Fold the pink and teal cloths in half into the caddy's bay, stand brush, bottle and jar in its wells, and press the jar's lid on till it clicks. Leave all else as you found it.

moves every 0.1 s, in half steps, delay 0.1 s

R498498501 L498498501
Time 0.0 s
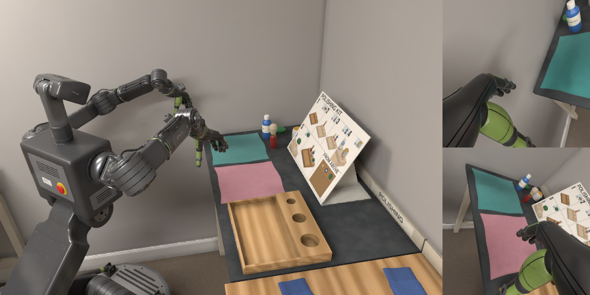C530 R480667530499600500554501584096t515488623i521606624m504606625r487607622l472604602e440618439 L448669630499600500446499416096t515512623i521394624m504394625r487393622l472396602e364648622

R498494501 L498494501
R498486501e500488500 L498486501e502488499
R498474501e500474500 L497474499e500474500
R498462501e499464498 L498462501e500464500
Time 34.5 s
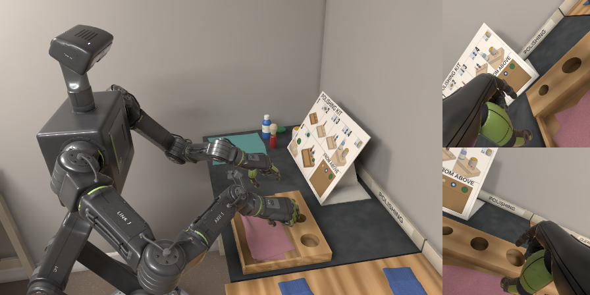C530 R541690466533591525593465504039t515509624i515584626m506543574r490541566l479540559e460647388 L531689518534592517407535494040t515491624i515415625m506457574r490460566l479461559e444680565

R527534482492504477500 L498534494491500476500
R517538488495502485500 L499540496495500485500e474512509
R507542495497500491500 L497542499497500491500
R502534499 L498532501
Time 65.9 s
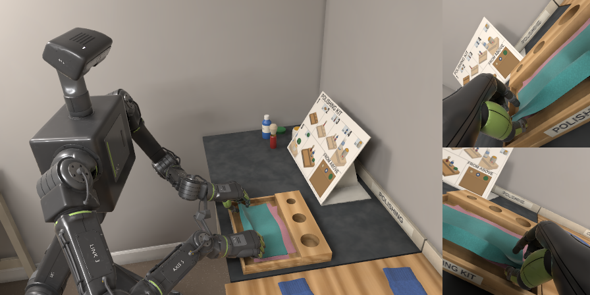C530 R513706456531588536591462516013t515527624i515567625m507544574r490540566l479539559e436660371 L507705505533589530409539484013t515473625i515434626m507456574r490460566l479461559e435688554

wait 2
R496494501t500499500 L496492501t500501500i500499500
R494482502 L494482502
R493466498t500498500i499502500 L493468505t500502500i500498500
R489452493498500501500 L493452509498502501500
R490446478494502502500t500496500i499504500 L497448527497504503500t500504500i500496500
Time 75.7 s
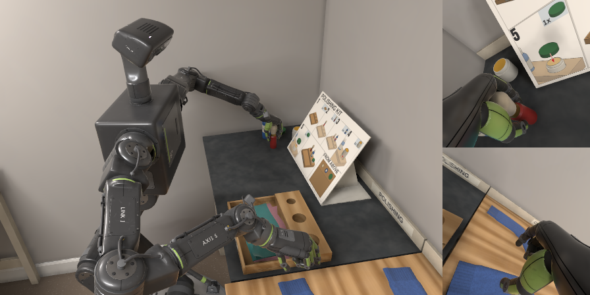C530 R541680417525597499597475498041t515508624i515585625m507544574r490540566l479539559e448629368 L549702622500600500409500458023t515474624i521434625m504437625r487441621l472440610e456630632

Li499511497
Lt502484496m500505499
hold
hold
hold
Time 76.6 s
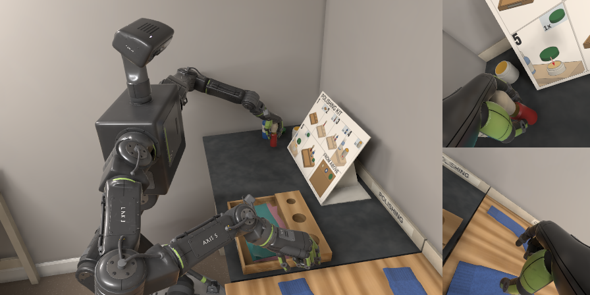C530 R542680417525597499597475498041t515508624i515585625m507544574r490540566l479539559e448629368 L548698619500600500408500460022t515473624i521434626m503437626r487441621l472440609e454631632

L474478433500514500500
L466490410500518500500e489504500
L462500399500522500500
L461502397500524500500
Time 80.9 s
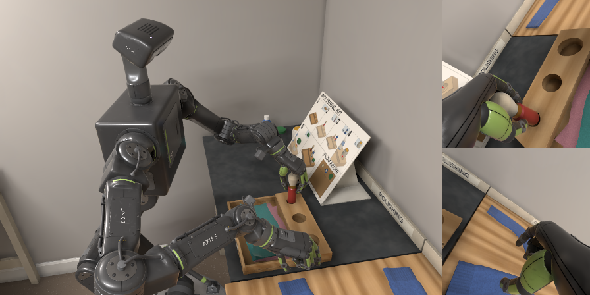C530 R541680417525597499597475498041t515508624i515585625m507544574r490540566l479539559e448630368 L552692511500600500409501542022t515473624i521434625m504437626r487441621l472440609e497672585

L499498503
hold
hold
hold
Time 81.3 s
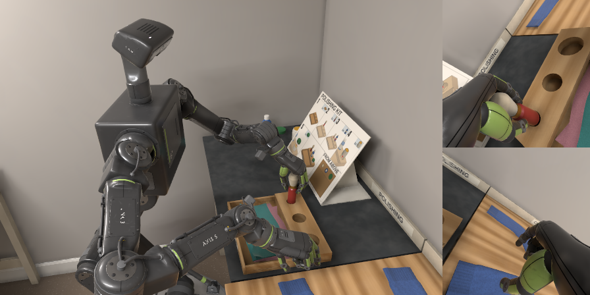C530 R542680417525597499597475498041t515508624i515585625m507544574r490540566l479539559e448630368 L552692512500600500409500542022t515473624i521435625m504437626r487441621l472440609e497672584

hold
hold
L499496503500500500500
L501494502
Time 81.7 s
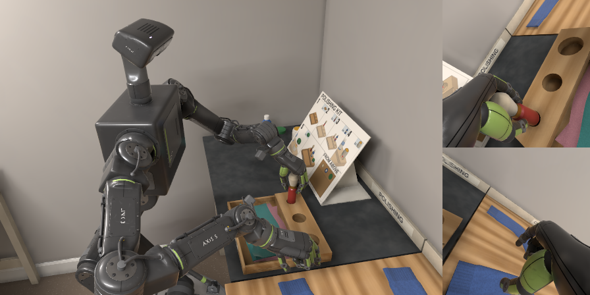C530 R541680417525597499597475498041t515508624i515585625m507544574r490540566l479539559e448630368 L552692512500600500409500542022t515473624i521435625m504437626r487441621l472440609e497672584

hold
L501502502
L498508501
L498512501
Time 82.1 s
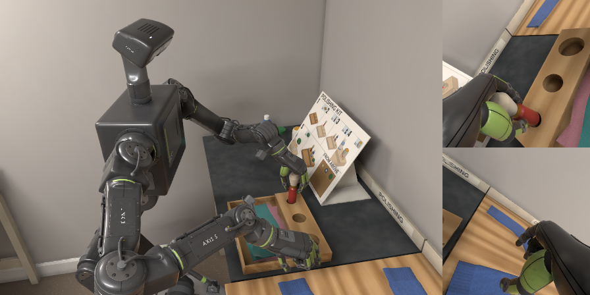C530 R541680417525597499597475498041t515508624i515585625m507544574r490540566l479539559e448630368 L552692511500600500409500542022t515473624i521435625m504437625r487441621l472440609e497672584

L499496503
hold
hold
hold
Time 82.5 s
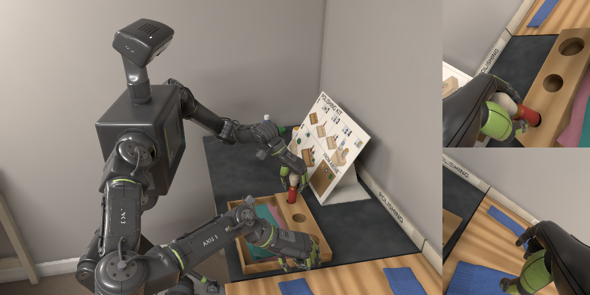C530 R542680417525597499597475498041t515508624i515585625m507544574r490540566l479539559e448630368 L553691511500600500409500542022t515473624i521435625m504437625r487441621l472440609e497672584

hold
hold
L496498501
L494496502
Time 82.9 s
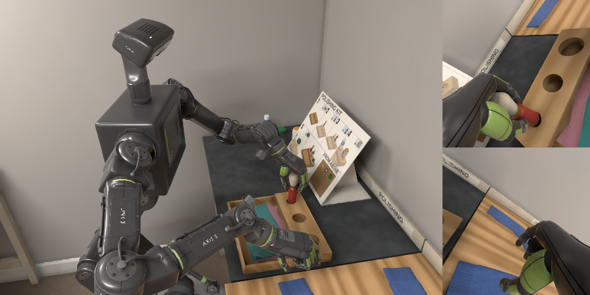C530 R541680417525597499597475498041t515508624i515585625m507544574r490540566l479539559e448630368 L552691511500600500409500542022t515473624i521435625m504437625r487441621l472440609e497672584

L492498503
L494502502
L498508501
L498510501
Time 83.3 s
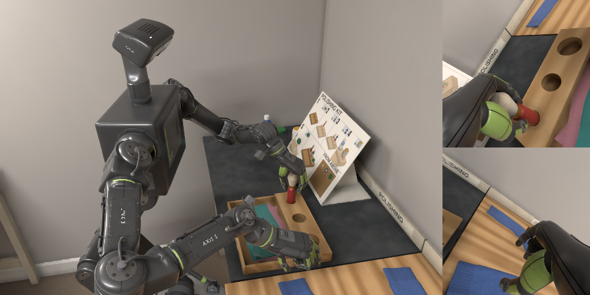C530 R541680417525597499597475498041t515508624i515585625m507544574r490540566l479539559e448630368 L552692511500600500409500542022t515473624i521435625m504437625r487441621l472440609e496672584

L499510503
L499510503
L499508503
L499508503
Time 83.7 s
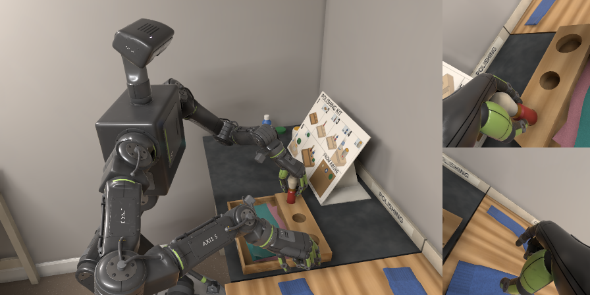C530 R541680417525597499597475498041t515508624i515585625m507544574r490540566l479539559e448630368 L552695511500600500409500542022t515473624i521435625m504437625r487441621l472440609e495673585

L499510503
L498510501
L498508501
L499508503
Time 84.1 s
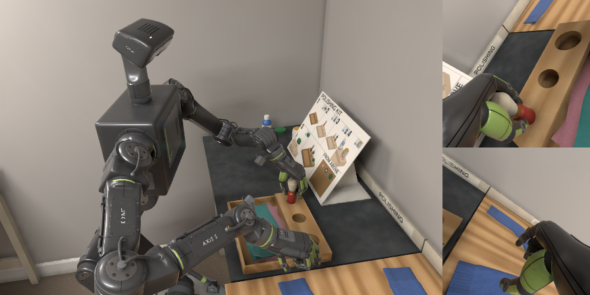C530 R541680417525597499597475498041t515508624i515585625m507544574r490540566l479539559e448630368 L552697511500600500409500542022t515473624i521435625m504437625r487441621l472440609e494674585

L499508503
hold
L499498503
hold
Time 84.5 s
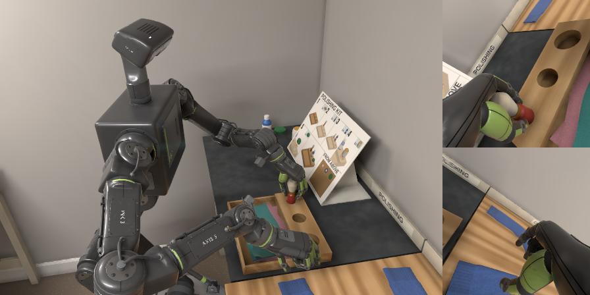C530 R541680417525597499597475498041t515508624i515585625m507544574r490540566l479539559e448630368 L552698511500600500409500542022t515473624i521435625m504437625r487441621l472440609e494674585

hold
hold
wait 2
Lt500491498i499507498m500503498
Lt500498500i500501500m500501500
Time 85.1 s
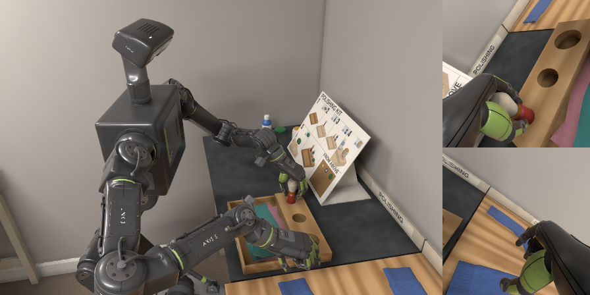C530 R541680417525597499597475498041t515508624i515585625m507544574r490540566l479539559e448630368 L552698511500600500409500542023t515473624i521435625m504437625r487441621l472440609e494674585

Lt500502500i500498500m500498500r500498500l500498500
Lt500503500i500496500m500496500r500496500l500496500
Lt500507500i500492500m500490500r500488500l500492500
Lt500508500i500492500m500490500l500485500
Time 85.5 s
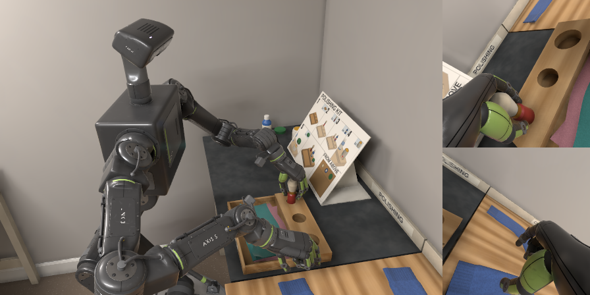C530 R541680417525597499597475498041t515508624i515585625m507544574r490540566l479539559e448630368 L552698511500600500409500542032t515478624i521430626m504432625r487436621l472435610e494674585

Lt500504500i500495500r500489500
Li500499500
Lt500499500
hold
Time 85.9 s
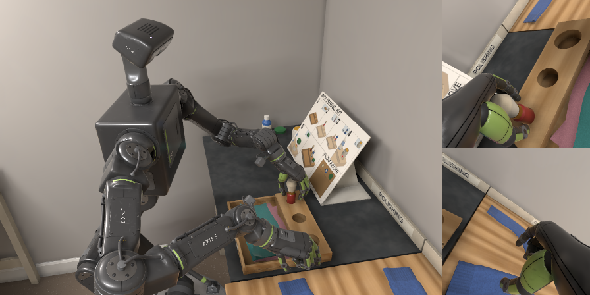C530 R541680417525597499597475498041t515508624i515585625m507544574r490540566l479539559e448630368 L552698511500600500409500542041t515481624i521425626m504425625r487425621l472423610e494674585

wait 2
L499482503t500507500i500493500m500493500r500493500l501493500
L499460503
L498432501
L499412504
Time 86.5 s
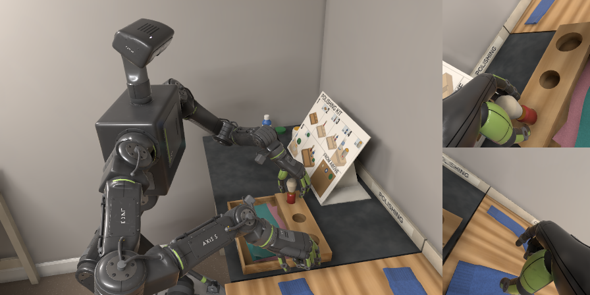C530 R541680417525597499597475498041t515508624i515585625m507544574r490540566l479539559e448630368 L552692512500600500409500542053t515487624i521419626m504419625r487419621l473417610e497672584

L506408521500498500500
L514418540501494502500i500499500r500499500l500499500
L522442567501490502500
L524462591500488500500t500501500i500499500m500499500r500499500l500499500
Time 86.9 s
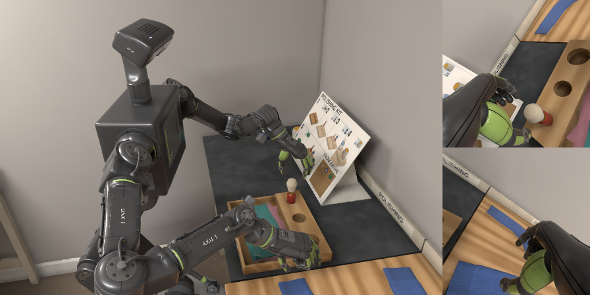C530 R541680417525597499597475498041t515508624i515585625m507544574r490540566l479539559e448630368 L554674517500600500408500539055t515488624i521418626m504418625r487418621l473415610e503665587

L521478605500486500500
L514488610500486500500t500502500i500498500m500498500r500499500l500499500
L513492612500486500500r500499500
L511494613500486500500t500502500r500498500l500498500
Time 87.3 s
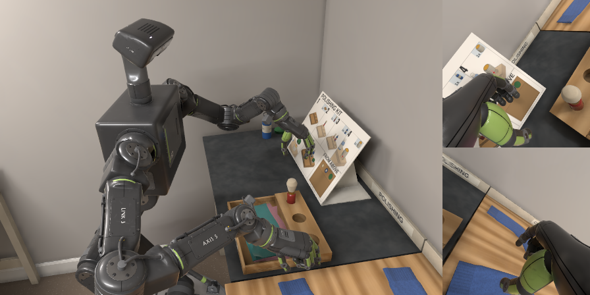C530 R541680417525597499597475498041t515508624i515585625m507544574r490540566l479539559e448629368 L558670540500600500404500529058t515490624i521417626m504417625r487417621l473414610e495660601

L510494611500486500500
L510494611500484500500i500499500m500498500r500498500
L511494613500484500500t500501500
L510494611500486500500t500502500i500498500l500499500
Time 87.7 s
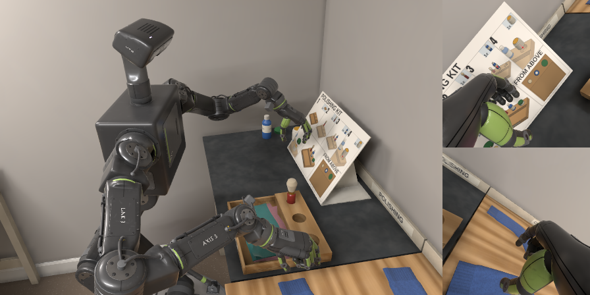C530 R541680417525597499597475498041t515508624i515585625m507544574r490540566l479539559e448630368 L561669564500600500402500518061t515491624i521416626m504415625r487414621l473412610e484655614

L508494612500486500500r500499500
L506494611500486500500m500499500l500499500
L499498609502486499500r500499500
L488504608502484499500
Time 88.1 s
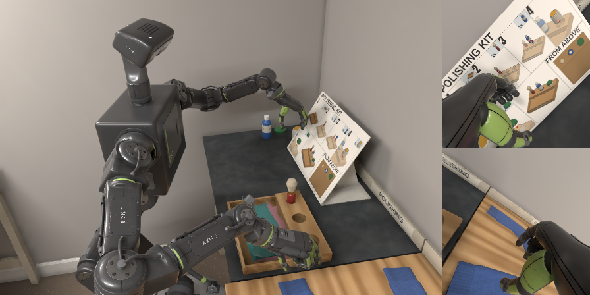C530 R541680417525597499597475498041t515508624i515585625m507544574r490540566l479539559e448630368 L563668589500600499400500508064t515492624i521414626m504414625r487414621l472411609e474648622

L475512607500484500500
L468518605500486500500
L463520605502486499500e444516505
L461520603502484499500
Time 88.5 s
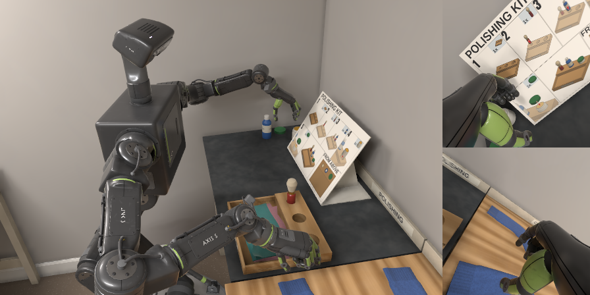C530 R541680417525597499597475498041t515508624i515585625m507544574r490540566l479539559e448630368 L558671612500600500400500497064t515493624i521414626m504414625r487413621l472411609e461646626

L460520602501484502500
L463520603501486502500
L463520598501486502500
L466518589503488501500
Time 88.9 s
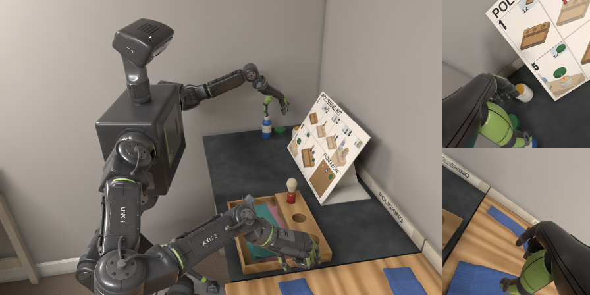C530 R541680417525597499597475498041t515508624i515585625m507544574r490540566l479539559e448630368 L550676635500600499401500486064t515493624i521414626m504414625r487413621l472411609e454651625

L475512566502490499500
L483508542
L492502518501498502500
L497498503501498502500
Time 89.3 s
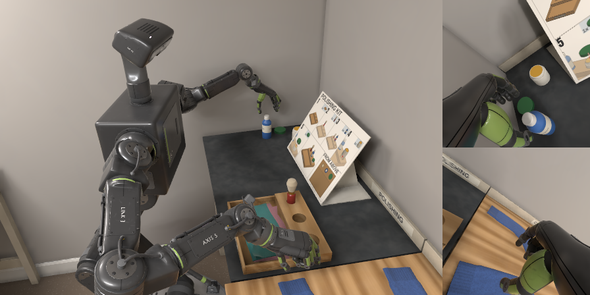C530 R541680417525597499597475498041t515508624i515585625m507544574r490540566l479539559e448630368 L545679648500600499402500480064t515493624i521414626m504414625r487413621l472411609e452652624

hold
hold
hold
hold
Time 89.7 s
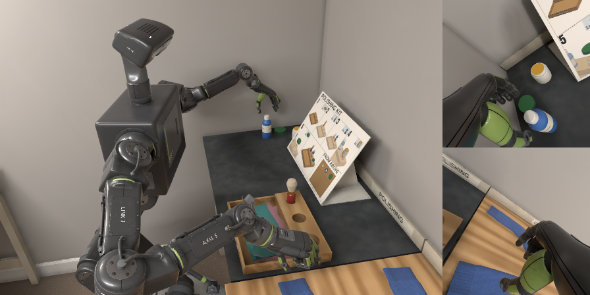C530 R541680417525597499597475498041t515508624i515585625m507544574r490540566l479539559e448630368 L545678648500600500402500479064t515493624i521414626m504414625r487413621l472411609e452652625

L499496496
hold
hold
L499498498
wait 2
L497500497
L494504496
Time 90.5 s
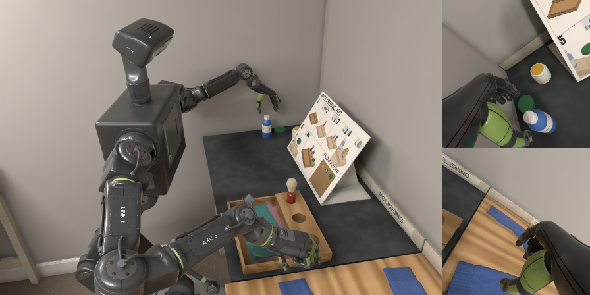C530 R541680417525597499597475498041t515508624i515585625m507544574r490540566l479539559e448630368 L545679647500600500402500479064t515493624i521414626m504414625r487413621l472411609e452652624

L494514494
L494526494t500499500r500501500l500501500
L496546495m500501500l500499499
L497562499t500494500i500505500m500506500r500506500l500503500
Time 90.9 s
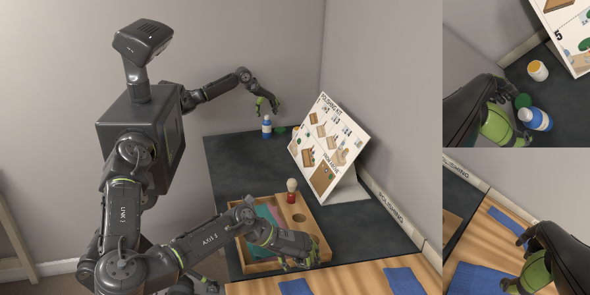C530 R541680417525597499597475498041t515508624i515585625m507544574r490540566l479539559e448630368 L544685647500600500402499479063t515492624i521414626m504414625r487414621l472412609e451656623

L497564499t500488500i500511500m500512500r500512500l500512500
L499556498t500488500i500511500m500512500r500512500l500513500
L499540498t500490500i500512500m500512500r500512500l500511500
L499522498t500502500i500513500m500512500r500512500l500511500
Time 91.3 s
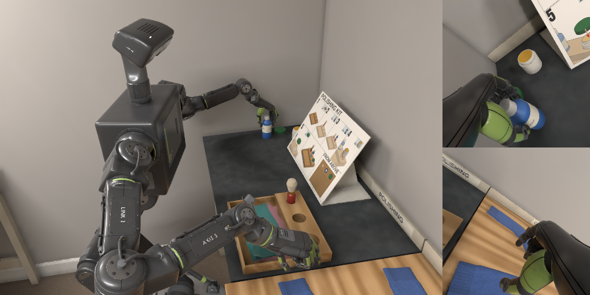C530 R541680417525597499597475498041t515508624i515585625m507544574r490540566l479539559e448630368 L544697647499600500402499479039t515481625i521426626m504428625r487428621l472425609e450660620

L499508498t500504500i500500499m500512500r500512500l500512500
Lt501494499i500502499m501499499r500503500l500504500
Lt501481497i499504498m501497499
Lt502474495i499510498m501499499
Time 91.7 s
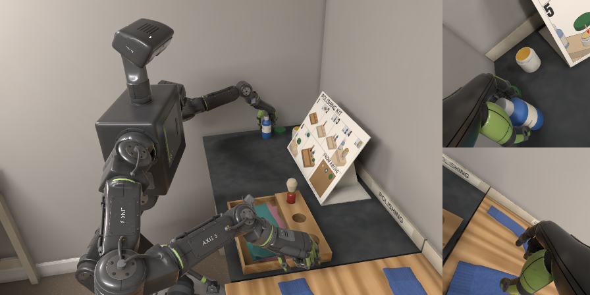C530 R541680417525597499597475498041t515508624i515585625m507544574r490540566l479539559e448630368 L544699647500600500402500479037t515482624i521428625m504430625r487436622l472434609e450661620

L497498499t502481496m500503499
Lt502481496i500513497m500505498
Lt502481496i500515497m500506498
hold
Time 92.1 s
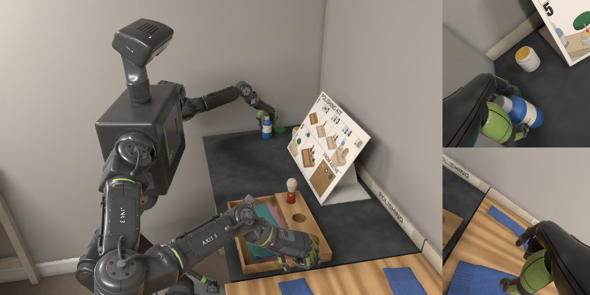C530 R541680417525597499597475498041t515508624i515585625m507544574r490540566l479539559e448630368 L544699647500600500402500479036t515479624i522427625m504430625r487435622l472433609e450661620

Li499514497
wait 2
L499488498
L501474497
L508448497502502499500
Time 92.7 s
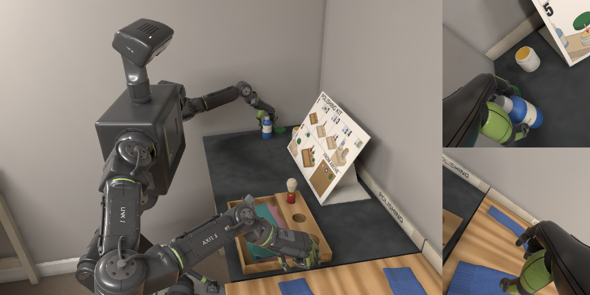C530 R541680417525597499597475498041t515508624i515585625m507544574r490540566l479539559e448630368 L544698646499600500402499479036t515480624i521427626m504430625r487435622l472433609e450660620

L516426492502504499500
L529412485500508500500
L537408478500512500500e537446527
L541408472500512500500e539440524
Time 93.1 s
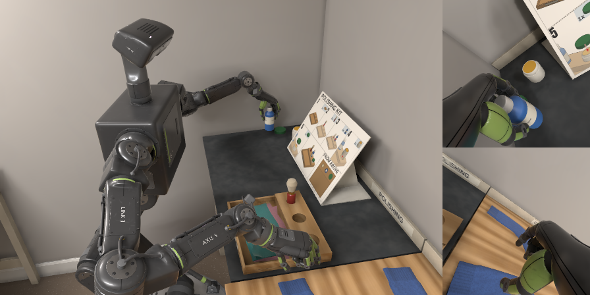C530 R541680417525597499597475498041t515508624i515585625m507544574r490540566l479539559e448630368 L549682644500600500401500484036t515480624i521427626m504430625r487435622l472433609e456651625

L540418462499512498500e537444519
L530440442499512498500
L521462422500512500500
L513478406500512500500t503480495
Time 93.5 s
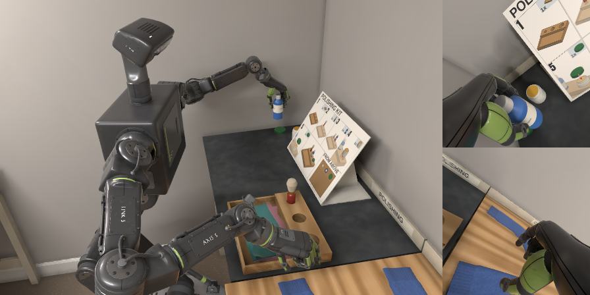C530 R542680417525597499597475498041t515508624i515585625m507544574r490540566l479539559e448629368 L557668634500600501400500493036t515480624i521427626m504430625r487435622l472433609e462642628

L510488397499512498500
L508496393497512499500
L508496393497512499500
L508494393499512498500
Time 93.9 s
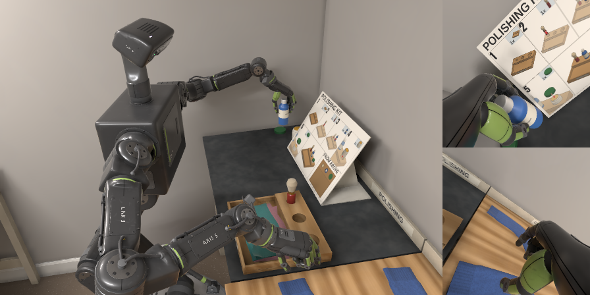C530 R541680417525597499597475498041t515508624i515585625m507544574r490540566l479539559e448629368 L560666612500600500400500502036t515479624i521427626m504430625r487435622l472433609e466641627

L508494391500514500500
L508496393498514501500
L508496393497512499500
L506494394499512498500
